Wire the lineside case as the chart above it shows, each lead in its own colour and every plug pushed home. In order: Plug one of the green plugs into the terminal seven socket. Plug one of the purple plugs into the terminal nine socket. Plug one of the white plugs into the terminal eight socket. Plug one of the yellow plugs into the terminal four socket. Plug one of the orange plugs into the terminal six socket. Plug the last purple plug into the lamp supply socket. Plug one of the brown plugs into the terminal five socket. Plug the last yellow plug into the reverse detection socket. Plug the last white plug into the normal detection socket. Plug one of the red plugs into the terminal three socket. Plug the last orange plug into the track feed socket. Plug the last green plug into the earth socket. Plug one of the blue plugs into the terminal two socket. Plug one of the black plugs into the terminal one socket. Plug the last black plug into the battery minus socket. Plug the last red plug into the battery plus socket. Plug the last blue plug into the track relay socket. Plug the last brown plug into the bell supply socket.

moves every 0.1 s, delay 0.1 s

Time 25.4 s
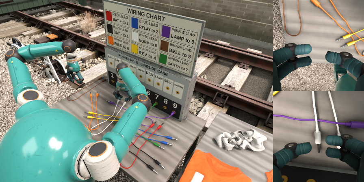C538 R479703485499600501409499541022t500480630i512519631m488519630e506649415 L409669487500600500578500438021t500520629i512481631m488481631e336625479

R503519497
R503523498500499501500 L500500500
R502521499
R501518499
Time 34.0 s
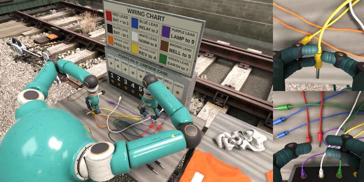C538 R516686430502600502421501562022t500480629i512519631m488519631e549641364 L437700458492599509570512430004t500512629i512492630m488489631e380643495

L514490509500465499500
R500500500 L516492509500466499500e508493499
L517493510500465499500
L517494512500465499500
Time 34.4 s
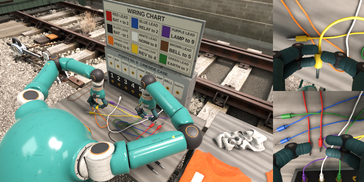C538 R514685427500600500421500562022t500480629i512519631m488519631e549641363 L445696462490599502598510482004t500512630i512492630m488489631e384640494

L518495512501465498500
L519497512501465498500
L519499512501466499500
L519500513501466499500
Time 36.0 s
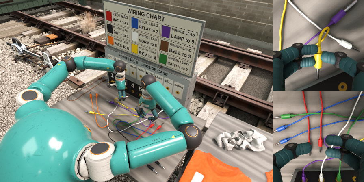C538 R514685427500600500421500561022t500480629i512519631m488519631e549641363 L478698486501600498462502592004t500512630i512492630m488489631e404642491

L513508512501466500500
L511507511501473500500
L507506509501481500500
L504503505501490500500
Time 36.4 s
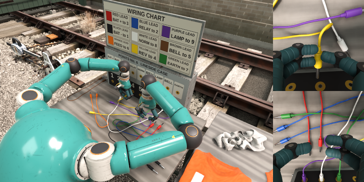C538 R514685427500600500421500561022t500480629i512519631m488519631e549641363 L483702491500600500425500566004t500512630i512492630m488489631e408643489

hold
hold
L500500500500500500500
hold
hold
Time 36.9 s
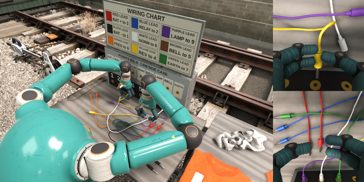C538 R514685427500600500421500561022t500480629i512519631m488519631e549641363 L484702492500600500421500562004t500512630i512492630m488489631e409643489

hold
hold
hold
hold
hold
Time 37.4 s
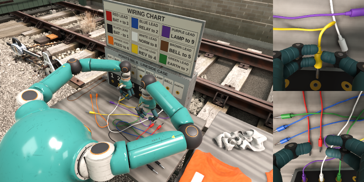C538 R514685427500600500421500562022t500480629i512519631m488519631e549641363 L484702492500600500421500562004t500512630i512492630m488489631e409643489

hold
hold
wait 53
L504498504
L509496507500501500500
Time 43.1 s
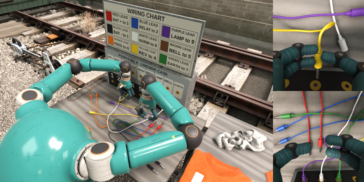C538 R514685427500600500421500561022t500480629i512519631m488519631e549641363 L484702492500600500421500562004t500512630i512492630m488489631e409643489

L509498508
L507501509
L507501510502500498500
L508499511504500497500
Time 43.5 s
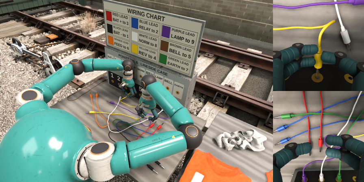C538 R514685427500600500421500562022t500480629i512519631m488519631e549641363 L488702496500600500422500562004t500512630i512492630m488489631e413643487

L509499511506500496500
L511499514507500495500
L511499514
L512499516502499497500
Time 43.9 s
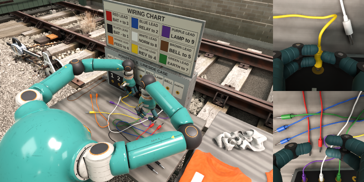C538 R513684427501600500421500561022t500480629i512519631m488519631e549641363 L490702499505600507422499563004t500512630i512492630m488489631e413643487

L509500512
hold
L504500505
L502500502
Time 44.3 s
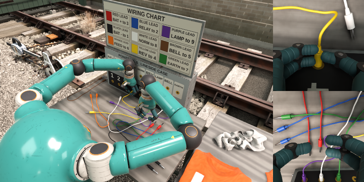C538 R513684427501600500421500561022t500480629i512519631m488519631e549641363 L492702501506600508422500562004t500512630i512492630m488489631e415643486

L500500501
L499500499500500500500
hold
hold
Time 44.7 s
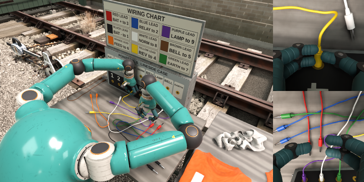C538 R514685427500600500421500562022t500480629i512519631m488519631e549641363 L492702501506599508422500562004t500512630i512492630m488489631e413643487

Lt500477482i500519487m500521486
Lt500488491i500508494m500510493
L500499499t500503499i500495499m500498498
Lt500508501i500490500m500493499
L500500499500500500500t500509501i500489501m500492500
L500500500t500507500
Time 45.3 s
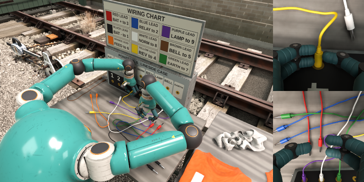C538 R514685427500600500421500562022t500480629i512519631m488519631e549641363 L492701501506599508422500562014t500516630i512486630m488485630e414643487

Lt500502499i500497500m500497500
Lm500499500
L499498500t500499500m500501500
L499495499
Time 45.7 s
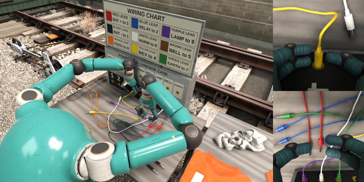C538 R514685427500600500421500562022t500480629i512519631m488519631e549641363 L491701501506600508422500562022t500520629i512481630m488481631e413643487

L496490496500502500500
L490487494500506500500
L486487494500515500500
L486490496499527501500
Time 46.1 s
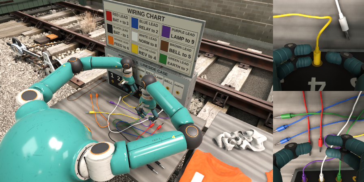C538 R514685427500600500421500561022t500480629i512519631m488519631e549641363 L489697499507599508427500568021t500520629i512481630m488482631e411641488

L488493498499534501500
L489495499499536501500
L488496500499536501500
L487496500499537501500
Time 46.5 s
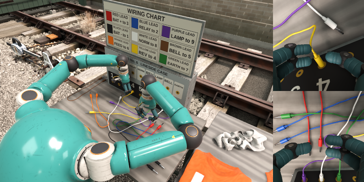C538 R514685427500600500421500562022t500480629i512519631m488519631e549641363 L483694498508600503469500595021t500520629i512481630m488482631e404640490

L487496500499537500500
L487497500499536500500
L486498501500536501500
L486498501500537501500
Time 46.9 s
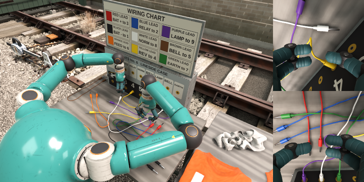C538 R514685427500600500421500562022t500480629i512519631m488519631e549641363 L477692498508600498524500597021t500520629i512481630m488482631e399640492

L485498502500537501500
L485499502500536501500e490497502
L485499502500536500500
L485499502500537500500
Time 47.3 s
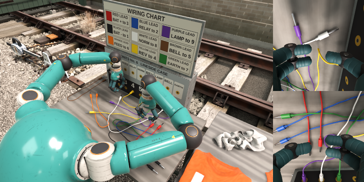C538 R514685427500600500421500562022t500480629i512519631m488519631e549641363 L470692499504600495572501569021t500520629i512481630m488482631e394640493

L484499502500537501500
L484500502500536501500
L484500502501536500500
L484501503501536500500
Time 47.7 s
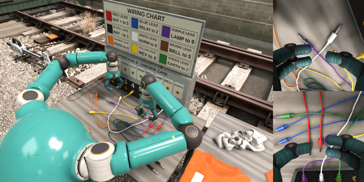C538 R514685427500600500421500562022t500480629i512519631m488519631e549642363 L463691499500600494598501520021t500520629i512481630m488482631e390640494

L484501503500536500500
L484501503500537500500
L484502502500537500500
L484502503500536500500
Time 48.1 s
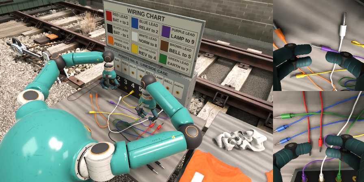C538 R514685427500600500421500562022t500480629i512519631m488519631e549642363 L456692501498600496594501465021t500520629i512481630m488482631e384641495

L484502503500537499500
L484503503500537499500e485497500
L485503503500536500500
L486502502500536499500
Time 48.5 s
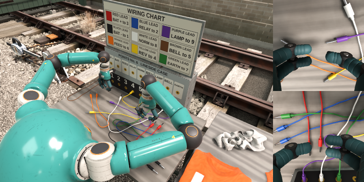C538 R514685427500600500421500562022t500480629i512519631m488519631e549642363 L448693502496600498555501417021t500520629i512481630m488482631e376640495

L486503503500536499500
L486504503500536499500
L487504502500537499500
L487504503500537499500
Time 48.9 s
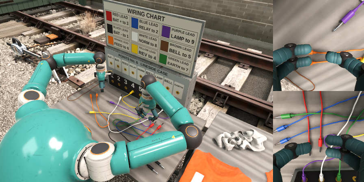C538 R514685427500600500421500562022t500480629i512519631m488519631e549642363 L443694503498600501510501400021t500520629i512481630m488482631e371641494

L488505503500536499500
L489505502499536499500
L489505502499537500500e489499498
L490505502500537500500e490499498
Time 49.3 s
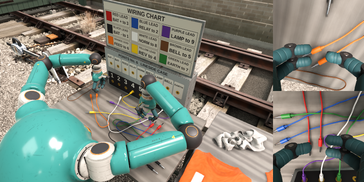C538 R514685427500600500421500562022t500480629i512519631m488519631e549642363 L437697505499600501449501414021t500520629i512481630m488482631e363641493

L491506502500536499500e490501498
L491507503499536499500e490502498
L491509503499531499500e492502498
L492513502499521500500e492502498
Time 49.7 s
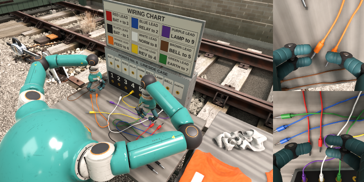C538 R514685427500600500421500562022t500480629i512519631m488519631e549642363 L433699506501600501415501447021t500520629i512481630m488482631e360642493

L494512501500512500500
hold
hold
hold
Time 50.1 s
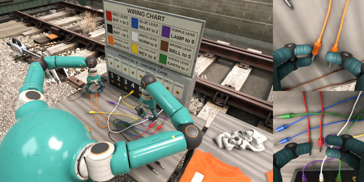C538 R514685427500600500421500562022t500480629i512519631m488519631e549641363 L431703506501600501408501461021t500520629i512481630m488482631e357643492

hold
L503509500499503500500
L506517500499507500500
L505521500500506500500
L502520500500503500500
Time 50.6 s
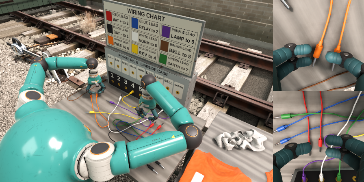C538 R514685427500600500421500562022t500480629i512519631m488519631e549641363 L433707506501600500406501465021t500520629i512481630m488482631e359645492

L501516500
L500512500t500496500i500504500m500504500
L500507500t500495500m500505500
Li500504500m500505500
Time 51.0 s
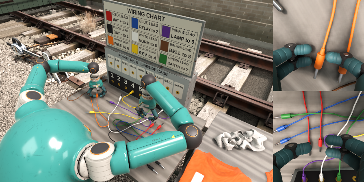C538 R514685427500600500421500561022t500480629i512519631m488519631e549641363 L433714506501600500405501468018t500518629i512483630m488483631e360648493

Lt500497500i500504500m500505500
Lt500497500i500504500m500505500
Lt500502500i500504500m500499500
Li500504500
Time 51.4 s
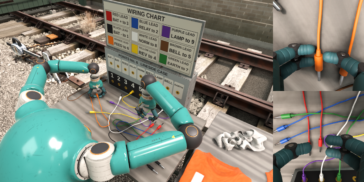C538 R514685427500600500421500562022t500480629i512519631m488519631e549641363 L433714506501600500405501468011t500515629i512487630m488488630e359648493

L500501500500500500500i500505500
hold
Li500504501
Lt500495498i500502499m500503499
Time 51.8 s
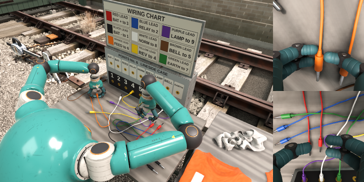C538 R514685427500600500421500562022t500480629i512519631m488519631e549641363 L433714506501600500405501468011t500517629i512492630m488486630e359648493

Lt500485492i500509494m500511494
Lt500477484i500515488m500518489
Lt500476483i500519487m500520488
hold
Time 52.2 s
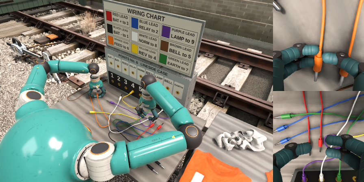C538 R514685427500600500421500562022t500480629i512519631m488519631e549641363 L433715506501600500405501468005t500513627i512493629m488488629e359648493

L500497500t500481486i500517489m500518490
L500494500500499500500t500483489i500515491m500516492
L501491500500493500500
L502488500500484500500
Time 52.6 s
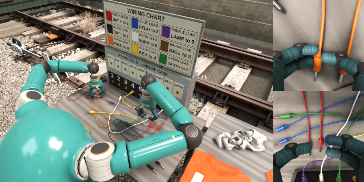C538 R514685427500600500421500561022t500480629i512519631m488519631e549641363 L433713506501600500406501467005t500512628i512493630m488487630e359648493

L503485498500474500500
L505484497501467500500
L507485495501464501500
L509486493500464501500t500481486i500517489m500518489
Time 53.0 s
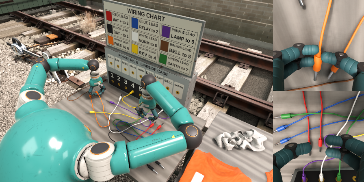C538 R514685427500600500421500562022t500480629i512519631m488519631e549641363 L435706505501600501428501430005t500512628i512493630m488487630e361645493

L511487492500464500500t500479485i500519488m500520488
L513487492500464500500t500477482i500520486m500522486e512493502
L514489490500464500500
L515490489500463500500i500520486
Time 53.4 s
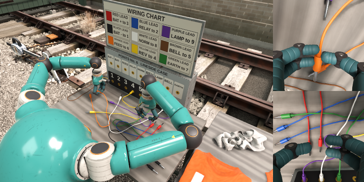C538 R514685427500600500421500561022t500480629i512519631m488519631e549641363 L439701502500600501469501405005t500512628i512493630m488488630e365644494

L517491489500463500500
L518493488500464501500
L519494487500464501500
L520494487500463500500
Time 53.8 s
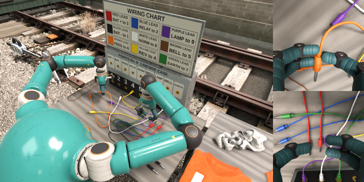C538 R514685427500600500421500562022t500480629i512519631m488519631e549641363 L448697496499600500530501405004t500512628i512494630m488488630e375643495

L521494487501463500500
L522496487501464500500
L523496486500464500500e524495498
L523497486500464500500
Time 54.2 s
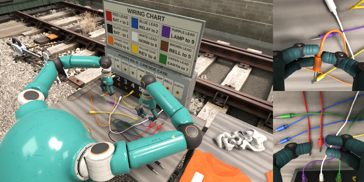C538 R514685427500600500421500562022t500480629i512519631m488519631e549641363 L457695490499600500576501435004t500512628i512494630m488488630e385642495

L523498486501464500500t500479484i500518487m500520488
L523500486500464500500t500477482i500520486m500522487
L524498486500463499500m500522486
L524500486501464500500
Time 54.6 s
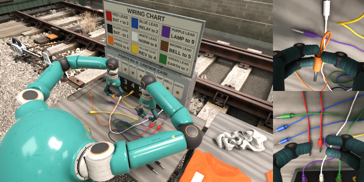C538 R514685427500600500421500561022t500480629i512519631m488519631e549641363 L468694484499600500599501485004t500512628i512494630m488488631e395642493

L524501487501464500500t500478484i500519488m500520488
L524501487500463500500t500476482i500520486m500522486
L524501488500463500500
L524502488501464500500t500476481i500521485
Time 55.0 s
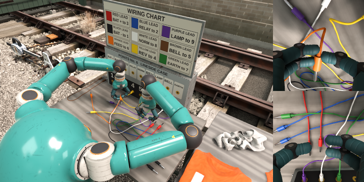C538 R514685427500600500421500562022t500480629i512519631m488519631e549641363 L477694478499600499594501533004t500512629i512494630m488488631e404642491

L523503489501464499500
L523503490500464499500
L523503491500464500500
L522504492501464500500
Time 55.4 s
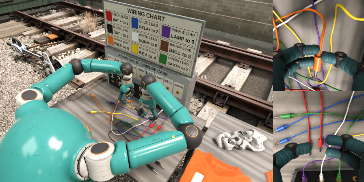C538 R514685427500600500421500561022t500480629i512519631m488519631e549641363 L489695473500600499557501582004t500512629i512494630m488488631e417642485

L521504493501464500500
L519505494500464500500
L518505496500463499500
L518505497501463499500
